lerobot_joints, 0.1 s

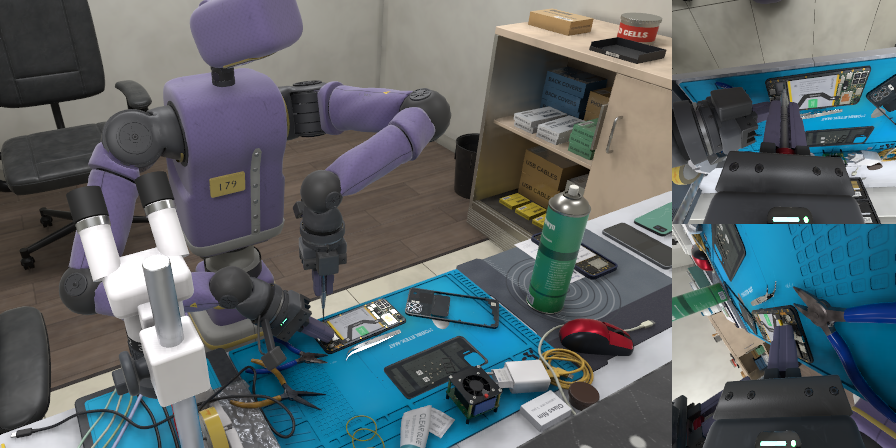R joints 41 36 -60 114 51 -45 -97, 355 34 22, 31 74 -60, -23 -56 -80, 0. L joints 112 30 -111 120 -87 72 -107, 313 53 83, 0 0 -100, 25 97 0, 8. Torso joints 257. Camera 967 -290 666, -74 41 -53, 49 87 1
{"right_j1.pos": 40.6, "right_j2.pos": 35.8, "right_j3.pos": -59.5, "right_j4.pos": 114.3, "right_j5.pos": 51.3, "right_j6.pos": -45.2, "right_j7.pos": -97.2, "right_grip.pos": 0, "left_j1.pos": 112.1, "left_j2.pos": 30.2, "left_j3.pos": -111.1, "left_j4.pos": 119.7, "left_j5.pos": -86.6, "left_j6.pos": 72.1, "left_j7.pos": -107.5, "left_grip.pos": 11, "t1.pos": 256.8}

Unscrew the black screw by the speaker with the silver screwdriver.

{"right_j1.pos": 40.6, "right_j2.pos": 35.7, "right_j3.pos": -59.6, "right_j4.pos": 114.1, "right_j5.pos": 51.3, "right_j6.pos": -45.2, "right_j7.pos": -97.3, "right_grip.pos": 0, "left_j1.pos": 111.2, "left_j2.pos": 30.2, "left_j3.pos": -110.3, "left_j4.pos": 119.5, "left_j5.pos": -87.1, "left_j6.pos": 72.9, "left_j7.pos": -134.3, "left_grip.pos": 0, "t1.pos": 256.8}
